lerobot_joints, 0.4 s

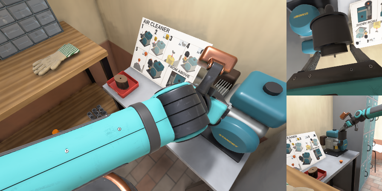R joints 25 -15 118 27 27 -34, 634 -216 1010, 79 -14 -60, 17 99 0, 94. Camera 336 -225 1363, 44 40 -80, 59 -81 -8
{"j1.pos": 25.0, "j2.pos": -14.7, "j3.pos": 117.9, "j4.pos": 26.9, "j5.pos": 27.3, "j6.pos": -33.5, "grip.pos": 86}

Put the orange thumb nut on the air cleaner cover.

{"j1.pos": 25.4, "j2.pos": -16.8, "j3.pos": 115.1, "j4.pos": 21.7, "j5.pos": 34.3, "j6.pos": -28.0, "grip.pos": 86}
